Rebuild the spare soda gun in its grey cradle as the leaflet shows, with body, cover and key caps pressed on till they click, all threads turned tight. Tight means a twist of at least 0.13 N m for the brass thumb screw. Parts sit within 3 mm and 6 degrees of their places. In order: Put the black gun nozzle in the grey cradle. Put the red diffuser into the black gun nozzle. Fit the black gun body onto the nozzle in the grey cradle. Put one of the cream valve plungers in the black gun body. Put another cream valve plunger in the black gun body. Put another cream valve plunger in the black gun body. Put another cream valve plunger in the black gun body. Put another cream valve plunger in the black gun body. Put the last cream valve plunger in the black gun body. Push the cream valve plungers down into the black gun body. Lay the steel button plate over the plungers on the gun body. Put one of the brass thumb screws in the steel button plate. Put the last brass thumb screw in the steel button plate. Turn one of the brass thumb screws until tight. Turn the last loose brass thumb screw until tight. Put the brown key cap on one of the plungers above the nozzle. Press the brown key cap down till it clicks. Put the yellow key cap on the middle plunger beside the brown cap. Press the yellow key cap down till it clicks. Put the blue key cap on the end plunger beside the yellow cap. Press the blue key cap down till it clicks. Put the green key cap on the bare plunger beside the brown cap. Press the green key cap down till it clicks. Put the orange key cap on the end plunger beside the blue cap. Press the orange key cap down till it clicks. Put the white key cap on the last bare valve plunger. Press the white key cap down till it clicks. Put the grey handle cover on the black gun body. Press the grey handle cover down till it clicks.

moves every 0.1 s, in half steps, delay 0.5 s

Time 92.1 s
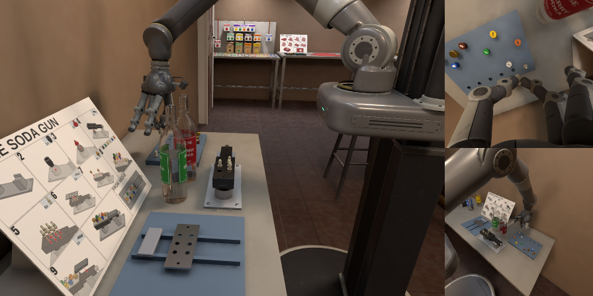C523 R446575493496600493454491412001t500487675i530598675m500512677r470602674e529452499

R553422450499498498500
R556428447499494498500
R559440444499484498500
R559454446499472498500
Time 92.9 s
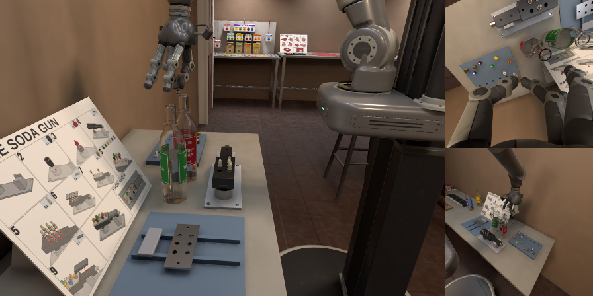C523 R466537474496600493457492410001t500487675i530597676m500512677r470602674e556425482

R543516452499464498500
R540526453501464498500
R537536456500466500500e502498499
R533542457500466500500
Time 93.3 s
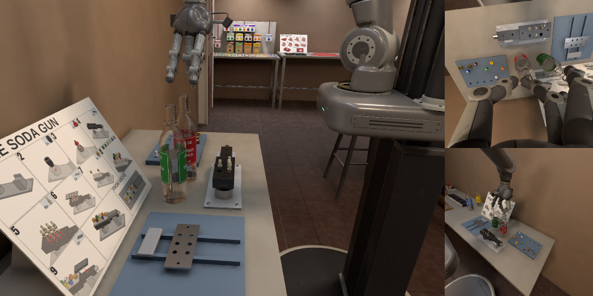C523 R477531464498600493479493403001t500487675i530597676m500512677r470602674e568419473

R527548462498464499500
R523554463498464499500
R520556466500466500500
R515558469500466500500
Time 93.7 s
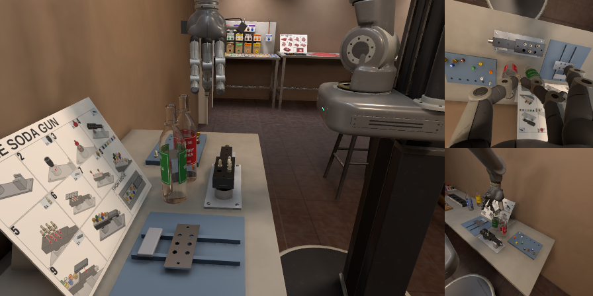C523 R488536451501600493510493401001t500487675i530597676m500512677r470602674e572418468

R511562470500464500500
R510566472500464500500
R506574471500470500500
R504580470500476500500
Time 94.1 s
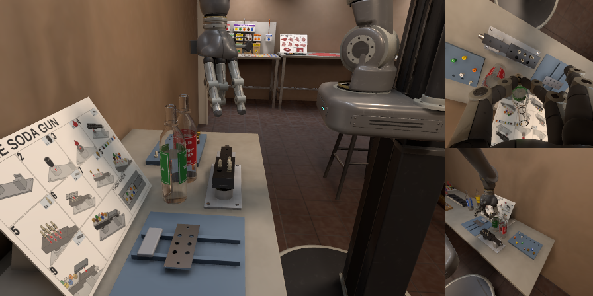C523 R494547443503600493537493407001t500487675i530597676m500512677r470602674e568419471

R500572477500486500500
R498556485
R500534492
R501518496
